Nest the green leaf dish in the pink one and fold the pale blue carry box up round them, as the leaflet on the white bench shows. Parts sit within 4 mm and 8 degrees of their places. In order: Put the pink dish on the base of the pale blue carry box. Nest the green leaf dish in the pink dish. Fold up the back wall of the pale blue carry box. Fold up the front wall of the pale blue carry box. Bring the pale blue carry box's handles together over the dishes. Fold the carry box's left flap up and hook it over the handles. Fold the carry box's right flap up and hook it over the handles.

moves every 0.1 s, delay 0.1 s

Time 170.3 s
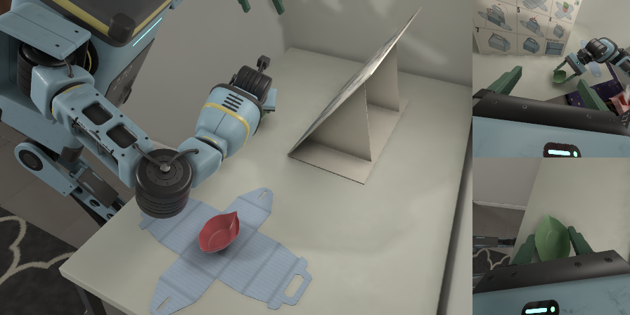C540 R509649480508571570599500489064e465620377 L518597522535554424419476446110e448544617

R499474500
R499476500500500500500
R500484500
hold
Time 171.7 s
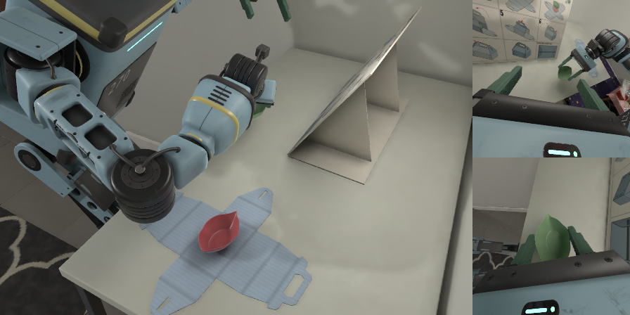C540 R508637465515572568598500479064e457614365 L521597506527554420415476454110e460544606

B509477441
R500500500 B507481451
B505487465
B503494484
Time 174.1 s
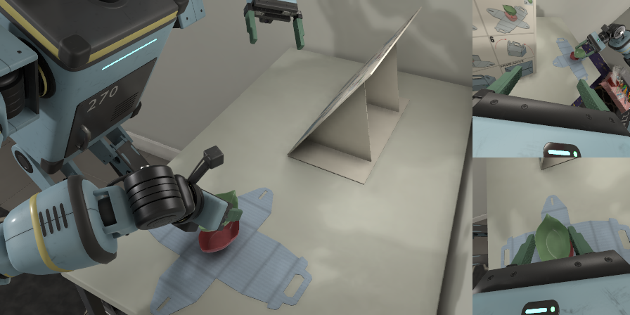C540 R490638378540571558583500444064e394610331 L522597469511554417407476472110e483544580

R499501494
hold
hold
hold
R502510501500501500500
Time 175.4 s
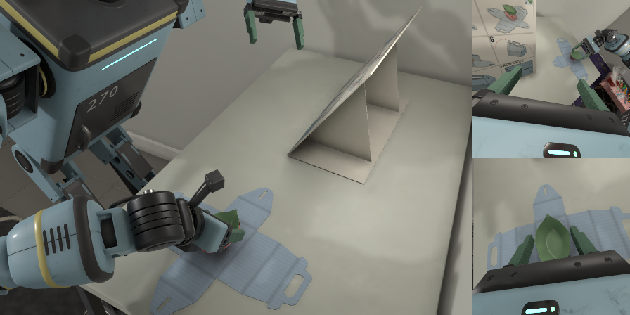C540 R491647376541571557582500442079e392613331 L522597469511554417407476472110e483544580

R499498500 L500500501
R499488499 L498499505501504499500
R498477498 L496498511502508497500
R498472497 L495496517502512496500
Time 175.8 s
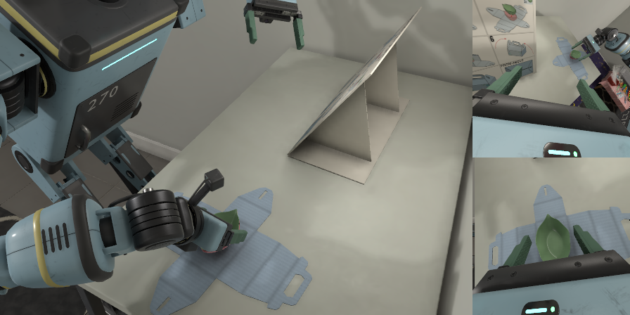C540 R490645375541571557582500442084e392613331 L521597470509555417406476474110e483545581

R498473498 L494496521503514495500
R499483499 L494499523503515495500
L493503523503516495500
L493511523504516495500
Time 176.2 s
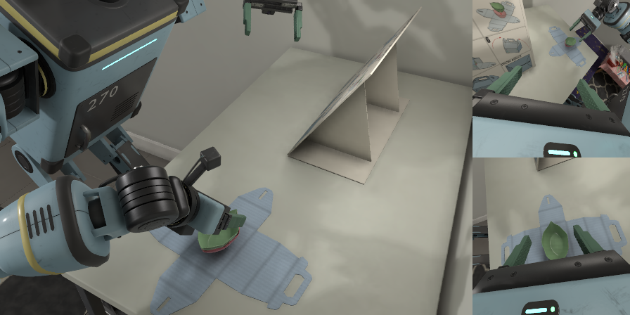C540 R490634374541571557581500442084e392609330 L519596478497558418402484493110e480553588

L493519523504516495500
L493528523503516495500
L494535523503515495500
L494540522504514495500
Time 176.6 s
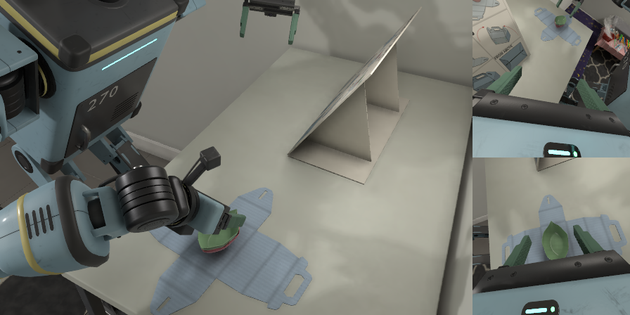C540 R490634374541571557582500442084e392609330 L516602487484562423401491514110e480562592

L494543521504514495500
L494544520503513495500
L495543519503512496500
L496536516503510497500
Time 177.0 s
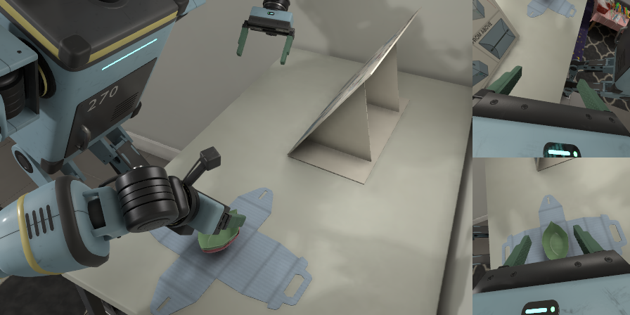C540 R490634374541571557581500442084e392609330 L513623498472568432407498536110e482566593

L497526512502508498500
L498515506501504498500
L499506502
hold
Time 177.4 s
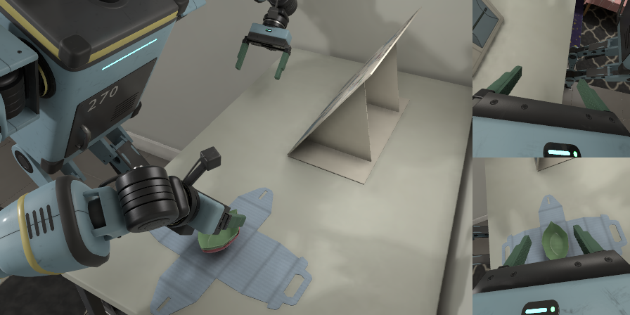C540 R490634374541571557582500442084e392609330 L512635503467570437412500547110e484569593

hold
hold
R500497500 L500497500500501500500e501496499
R500489500e502502503 L500490500e500490499
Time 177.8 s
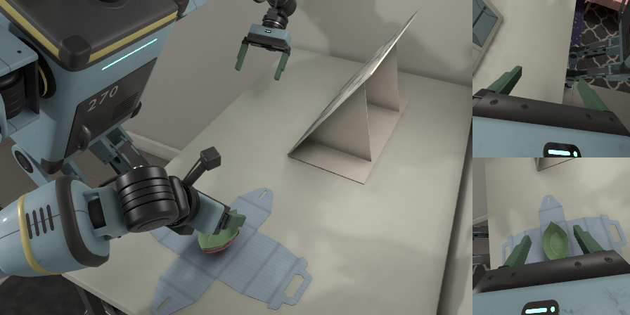C540 R490634374541571557582500442084e392609330 L512635503467571438412500547110e484569593

R500481499e504504506 L501482500e498485501
R500477499e504501507 L500478500e498483502
R500477500e504496507 L500478500e498483502
R500483500e503496507 L500482500e500485502
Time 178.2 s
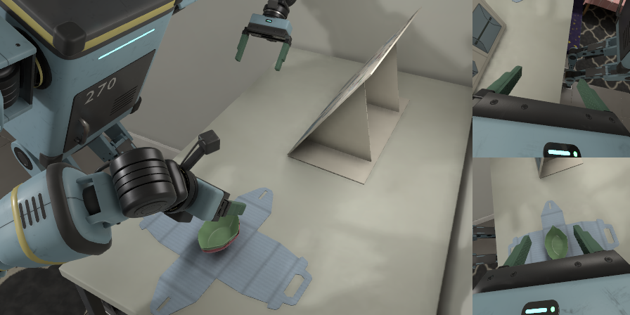C540 R490625374541571557582500442084e394609332 L512626503467571438412500548110e484563593

Re501498508 L500490500e503488501
L500498500
hold
R500501500
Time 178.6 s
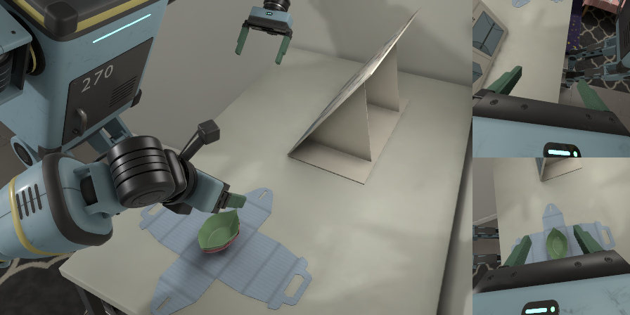C540 R490623374541571557582500442084e395608335 L512623503466571438412500548110e484558593

hold
hold
R504502497499500501493 L499502487500499500492
R508504494497500502486 L498504472500498500479
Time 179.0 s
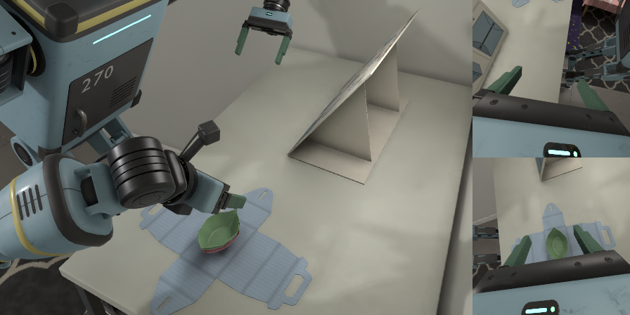C540 R490623374541571557582500442084e395608335 L512623503467571438412500547110e484558593

R511505493497500502500 L497506460500497500500
R512505493497500502489 L495506454500497500487
R513507491496500503500 L495506451500497500500
R516509489495500504488 L496506450500496500489
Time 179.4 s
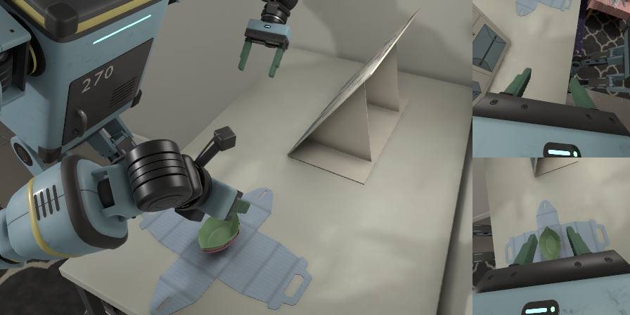C540 R495625371538575554582500442059e400608336 L510626485468571437410500545076e495572590

R518509488494500504500 L497506450499495500500e529573463
R519509487494500504493 L496506449499496500491e528556456
R519509487494500504500 L495506449500497500500
R520510487494500504493 L496507450500496500493
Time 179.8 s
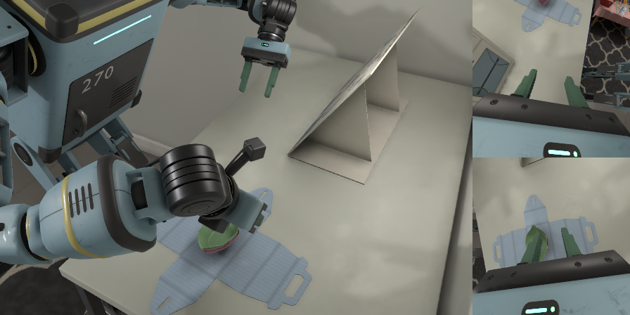C540 R503629366533582547582500442039e409606337 L508629462472571435408500540056e508604575

R520510486493500504500 L496507450500496500500
R520510486493500504500 L495507450500497500496
R521509486494501504500 L495506450500497499500
R521510486494501504500 L495506451499496499500
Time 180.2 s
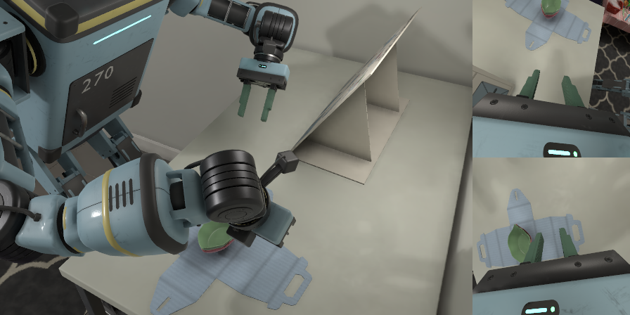C540 R511633359527588539582500442032e420603341 L506632440475571434406499535045e517619552

R520510487494500504500 L495507451499496500500
R520511487494500504497 L496507451500496500500
R518514488495500504500 L496507450500496500500
R515517490495500503500 L495507450500497500500
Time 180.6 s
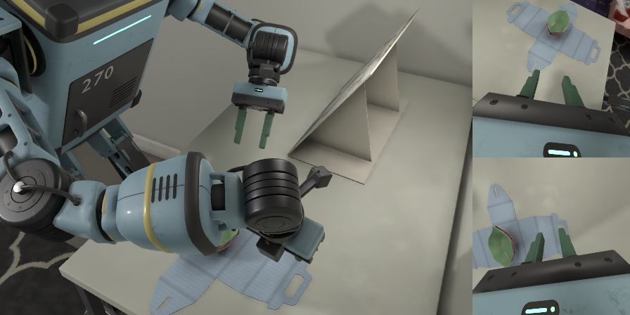C540 R520638353522593531582500442029e432600347 L504635418479571433405500530045e519625529

R514519491495500502500 L495508451500497500500
R513518491496500502500 L496509452499497500500
R508517495 L496518458499497500500
R503515499 L497526466500497500500
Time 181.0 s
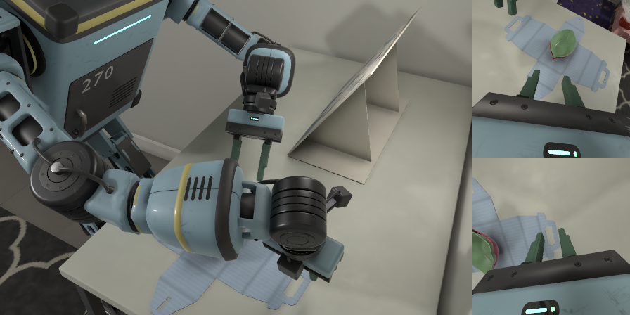C540 R526646349518595526582500442029e441598354 L502639397482571432403500526045e517627508

R500514500 L499529481
R500513500 L500525495
R500508500 L501516501
R500503501 L501507502
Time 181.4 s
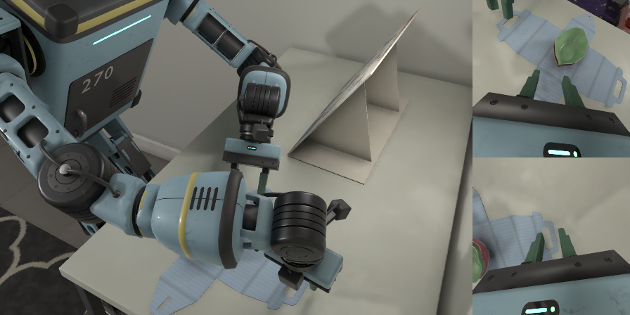C540 R526652349518595525582500442029e442600355 L501650390483571432403500524045e513631502

L501502501
hold
hold
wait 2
R500505499500500500489 L502504500499500500500
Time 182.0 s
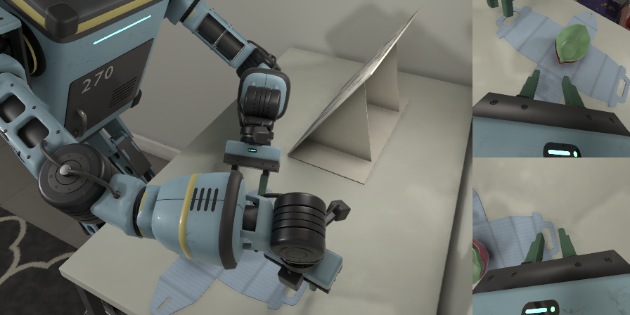C540 R526652349518595525582500442029e442600355 L501651390483571432403500524045e513632502

R500510498 L503508501
R500511499 L502509501
R500508500 L501508500
R500506500 L500508500
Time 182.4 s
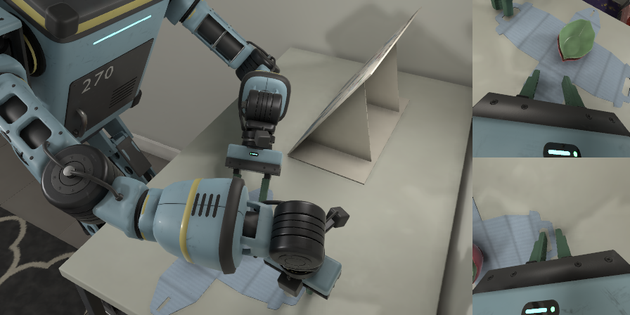C540 R526656349518595525582500442018e442601356 L502654390483570431403500524045e512633503

R500507500 L500508500
R500508500 L501509500
R500508500500500501500
hold
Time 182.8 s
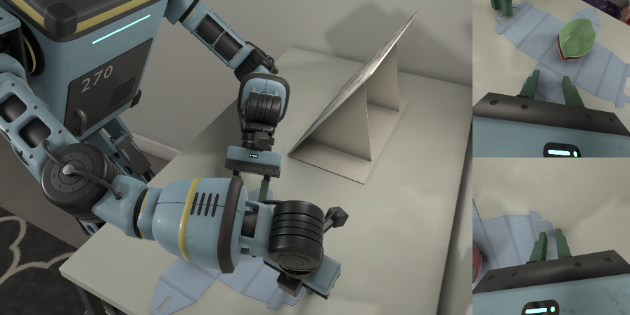C540 R526656349519595525582499442018e442601357 L502654390483569430403500524045e511634504

hold
R500505500
R500503500500500501490
hold
hold
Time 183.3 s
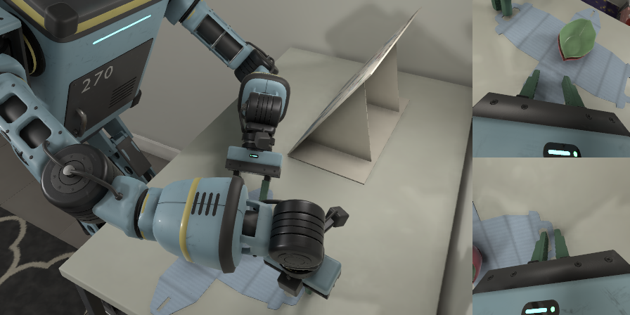C540 R526656349518595524582499442010e442601356 L502654390483569430403500524045e511634504

hold
R500502501
R500498500499500498500
R499493500496500495500
R499487500493500491500
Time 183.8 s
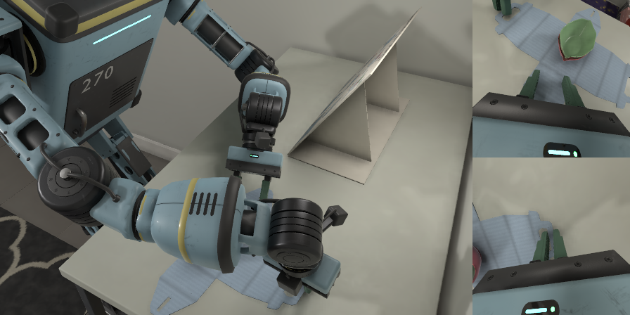C540 R526655349521595523582496442010e441602355 L502654390483569430403500524045e511634504

R498484500492500488500
R497485500491500487500
R497485500490500486500
R497486501490500486500
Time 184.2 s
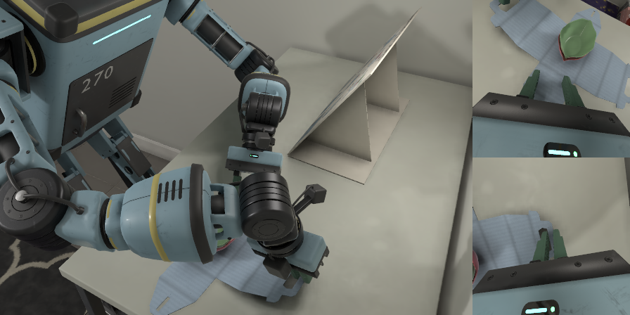C540 R525648349538592510579474445010e429604347 L502654390483569430403500524045e511634504

R496485501491500486500
R495485503491500486500
R496489503493500490500
R499496501497500495500
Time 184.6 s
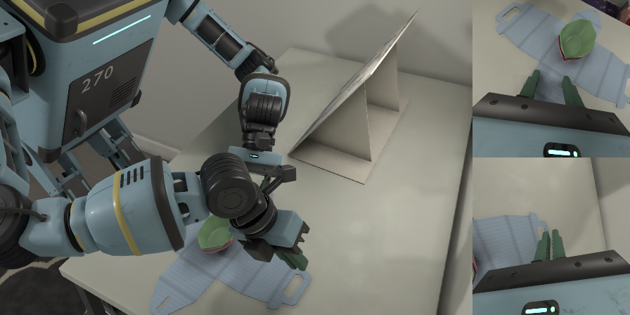C540 R523642351557582498571450450007e418606340 L502654390483569430403500524045e511634504

R501501500499500499500
hold
hold
L500500500500500500500
hold
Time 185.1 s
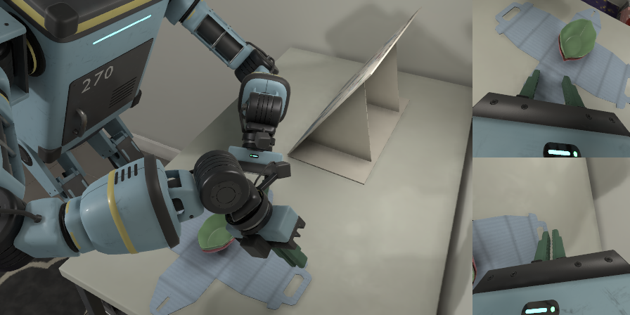C540 R523641351558581496570448451007e416606340 L502654390483569430403500524045e511634504

hold
hold
L500501500
R500501500500500500523
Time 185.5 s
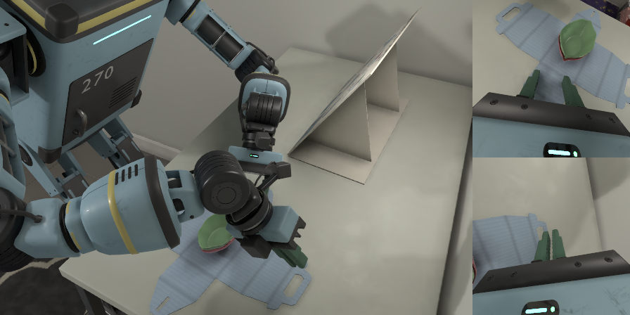C540 R523641351558581496570448451007e416606340 L502654390483569430403500524045e511634504

R501503500502500503500
R502506499505500507500
R503509498507500510500
R503511498509500512500
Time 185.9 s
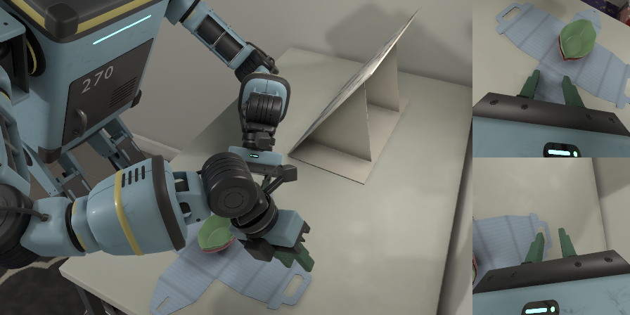C540 R523643351554584499572453449030e418606341 L502654390483569430403500524045e511634504

R503511499510500514500
R503512499510499514500
R503511499510499513500
R503511498510500513500
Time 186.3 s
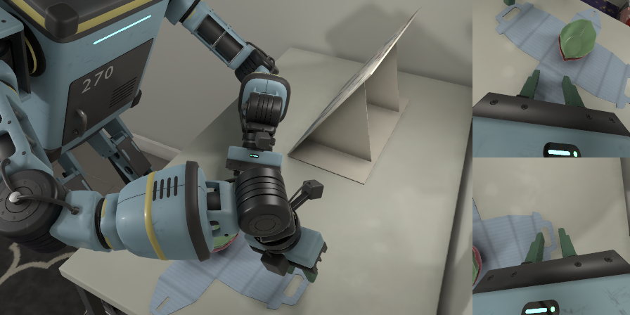C540 R525648350534593514580479444030e428604345 L502654390483569430403500524045e511634504

R503509499508500512500
R502507499506500510500
R501504499504500506500
hold
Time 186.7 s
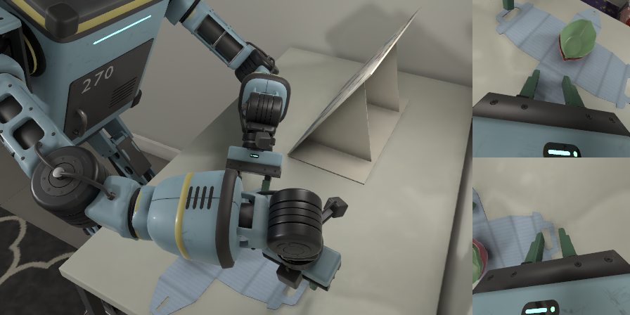C540 R526651349520595524582497443030e440600354 L502654390483569430403500524045e511634504

R500501499
hold
hold
R500505499500501501489 L500504500
R499510498 L500507500
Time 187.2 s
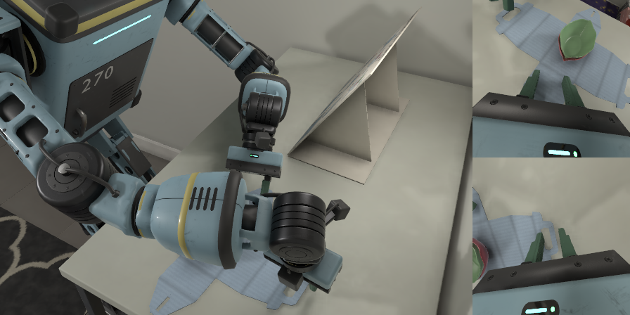C540 R526652349518595525582499443030e442600355 L502654390483569430403500524045e511634504

R500513499 L500508500
R500513499
R501510500
R500510499
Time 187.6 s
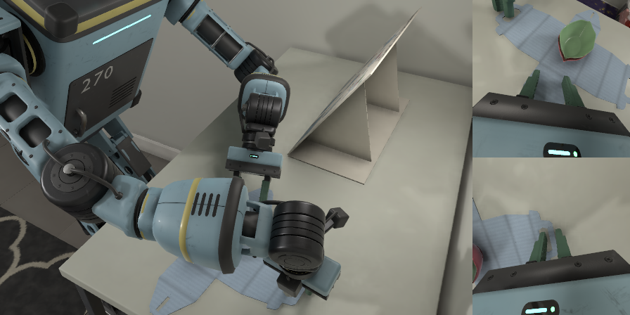C540 R526656348518595525582500442018e442601356 L502654390483568429403501524045e511634504

hold
hold
R500507499
R500504499500500501490
hold
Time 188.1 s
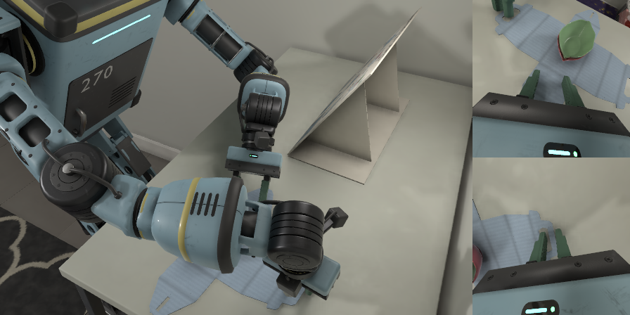C540 R526656348518595525582499442018e442601356 L502654390483568429403501524045e511634504

R500503500501500501500
hold
R500503500500500500500
R499498500498500497500
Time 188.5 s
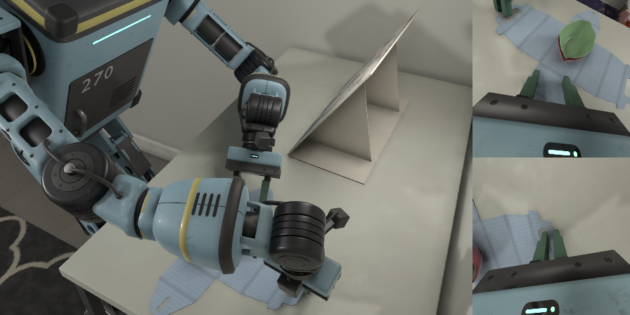C540 R526656348518595525582500442010e443601356 L502654390483568429403501524045e511634504

R499493500495500494500
R498487500492500490500
R498483500490500486500
R497483500490501485500
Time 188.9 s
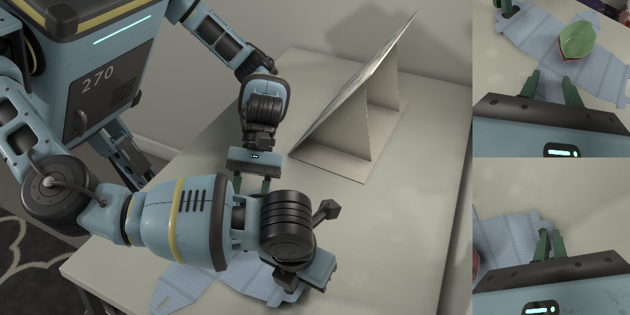C540 R526653348527595518581488443010e435603350 L502654390483568428403500524045e511634504

R497483501490501485500
R496483501489500485500
R495483502489500485500
R494484502489500485500
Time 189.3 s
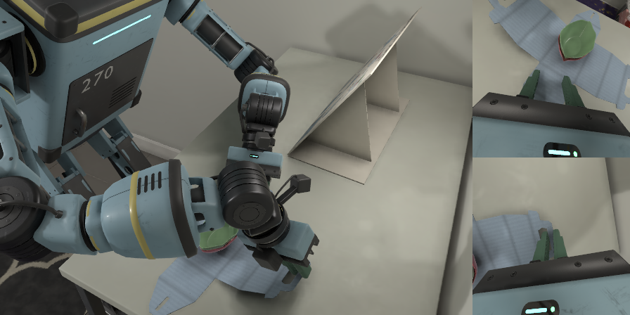C540 R524645350548587503575460447010e421604342 L502654390483568429403501524045e511634504

R494484503489500485500
R493484504489500485500
R492485504490500485500
R493487504492500487500
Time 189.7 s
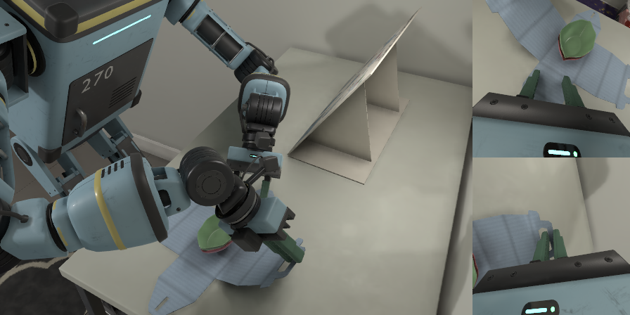C540 R521638352567573489562436456010e410606338 L502654390483568429403501524045e511634504

R495491503494500491522
R498497501501499499500
R500504500508498505528
R500507500513498509500
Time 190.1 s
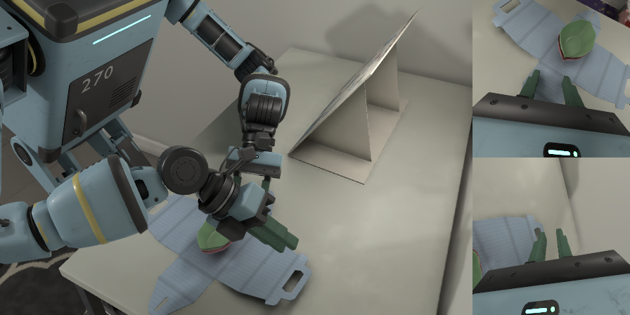C540 R518634354576563485554425461028e404608336 L502654390483568429403501524045e511634504

R500508501515497510511
R500507501516497510500
R500506500516497510510
R500505500515497510500
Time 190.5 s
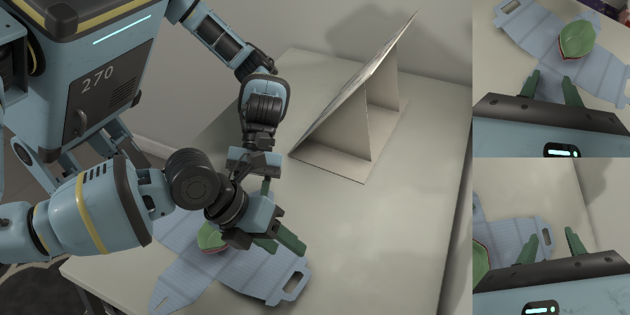C540 R518637353567574502564443449053e407605336 L502654390483568429403501524045e511634504

R500506501515498510510
R500506501515498510500
R500505501515497510511
R499505500516497510500
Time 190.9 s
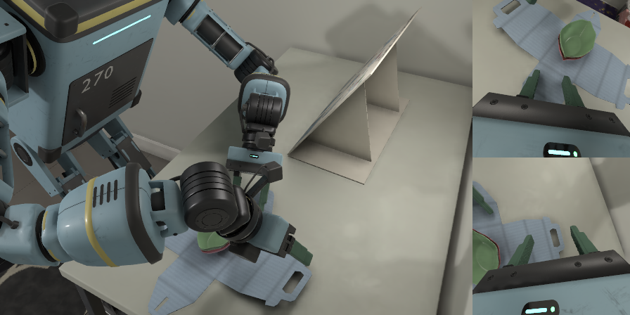C540 R518639354555581521573466441073e412605338 L502654390483568429403501524045e511634504

R499505500516498510510
R500504500515498510500
R500504500515497510510
R500505500515497510500
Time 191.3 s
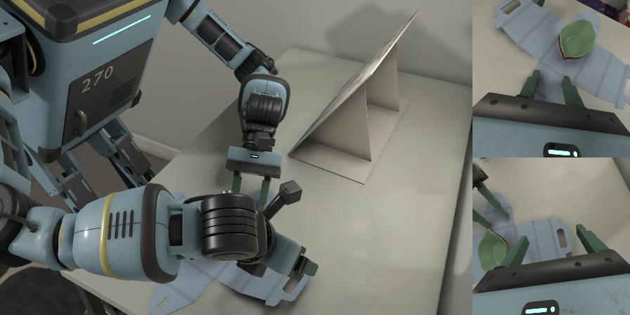C540 R518641354541581542578493438094e419605341 L502654390483568429403501524045e511634504

R499506501515498510505
R498511502512498508500
R497516502509498505500
R496521502505499503500
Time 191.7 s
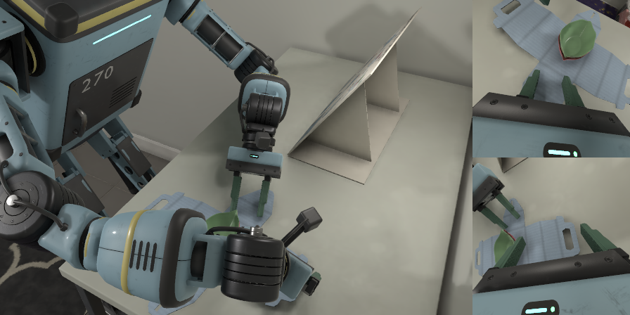C540 R517643354528574560580517442110e429604346 L502654390483568429403501524045e511634504

R496520502
R495506503
R495489503
R493477504499500500500
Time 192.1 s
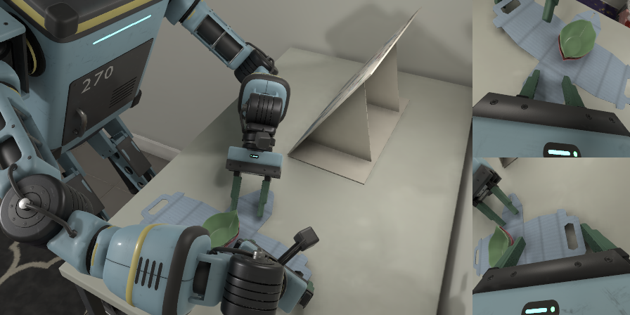C540 R515650355526572564580521444110e429607347 L502654389483568429403500524045e511634504

R490471506499500500500
R484469506498500499500
R480469506498500497500
R476471505498500496500
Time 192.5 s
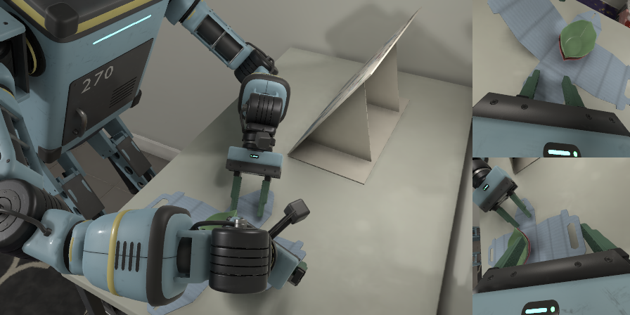C540 R511638358527573562580519443110e421605342 L502654390483568428403500524045e511634504

R472475506498500496500
R469479508497500496500
R468483510497499497500
R467488512498499497500
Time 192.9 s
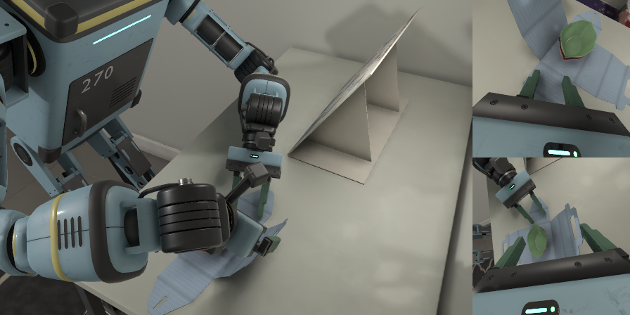C540 R500628360532574560581513442110e406603335 L502654389483568429403500524045e511634504

R467494515499500498500
R468499518e465495494
R469503520
R471506520500499500500
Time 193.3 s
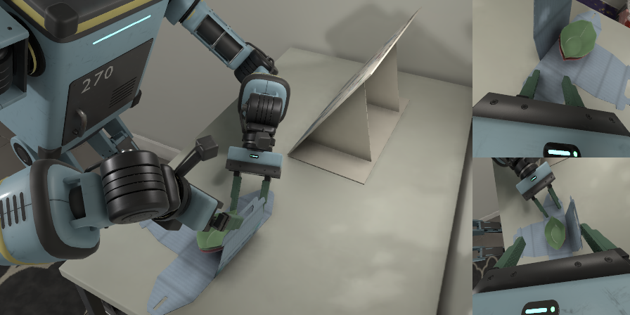C540 R484623368535574557581507442110e391601332 L502654390483568429403500524045e511634504

R474507518
R477507516
R481504513
R488494510499500499500
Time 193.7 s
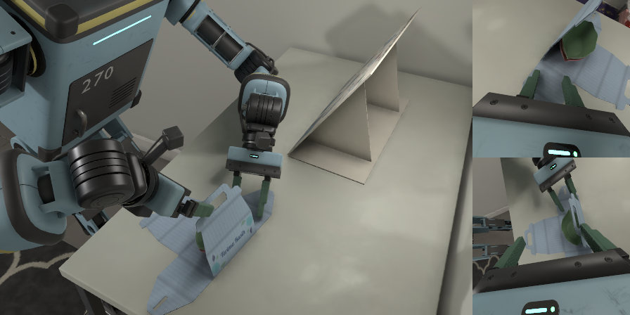C540 R472626376534574557581507442110e379600332 L502654390483568429403500524045e511634504

R493487508497500499478
R491496513493500502500
R486513520489500505465
R483523524488499507500
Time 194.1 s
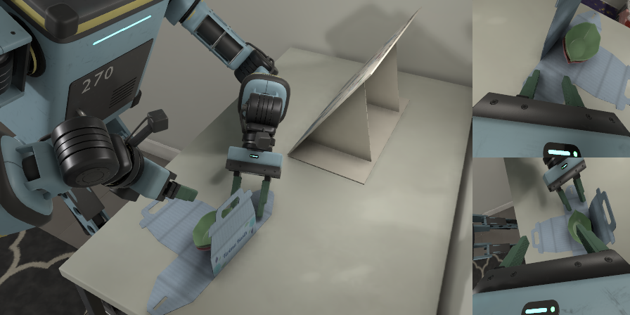C540 R467623381534577553581504442088e376598331 L502654390483568429403501524045e511634504

R482526525488499507472
R482528524487500508500
R483529524487500508477
R485533521489500507500
